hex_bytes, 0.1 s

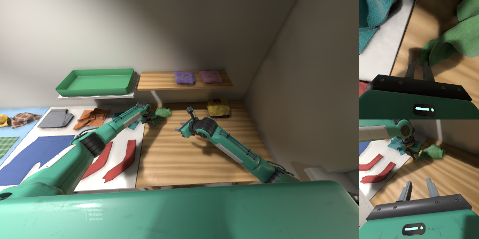R -1 563 392, -56 66 49, 66 1 75, 40. L -220 776 556, 8 100 4, 95 -9 31, 20. Base. Head -3 52. Camera 794, 0 79 62, 100 0 0

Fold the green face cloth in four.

800800800800800800A2F8007FF81B800800800D14800800800800800
